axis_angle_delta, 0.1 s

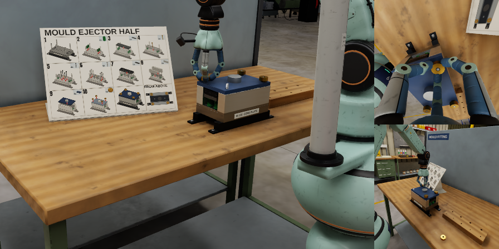R 448 84 1044, 0 0 -100, 64 -77 0, 19, tips 0 -16 144, 20 7 146, -12 10 145. Base. Camera -540 973 1380, 72 -60 -35, -63 -78 4

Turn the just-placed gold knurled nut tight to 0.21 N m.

position: 0.1 -0.1 0.2; rotation: 0.00 0.00 -1.00 6.5; gripper: 1.5; thumb: 0.1 2.4 -1.5; index: -4.1 -1.1 -2.9; middle: 2.6 -2.1 -2.3
base: 0.0 0.0 0.0
